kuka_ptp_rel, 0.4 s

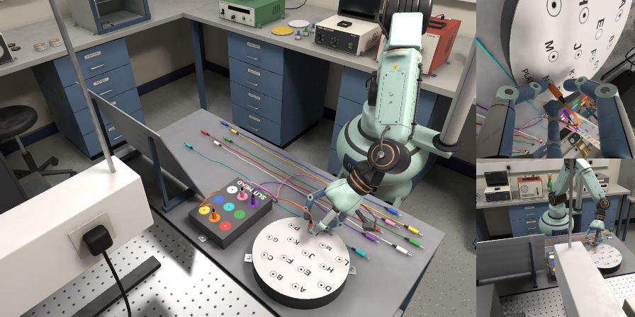R joints -26 20 109 -64 42 117, 516 103 71, 48 -38 -79, 58 -54 61, 31, tips 0 -22 146, 22 9 142, -23 8 144. Torso joints 232. Base. Camera 1043 399 766, -53 -57 -63, -70 71 -4

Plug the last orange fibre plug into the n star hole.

PTP_REL {A1 7.72, A2 0.86, A3 -11.16, A4 36.95, A5 2.39, A6 -39.46}
GRIP(32.3)
SET_thumb({thumb_x 0.0, thumb_y 5.4, thumb_z -1.0})
SET_index({index_x 0.1, index_y 3.4, index_z 4.4})
SET_middle({middle_x 2.6, middle_y 4.0, middle_z 2.9})
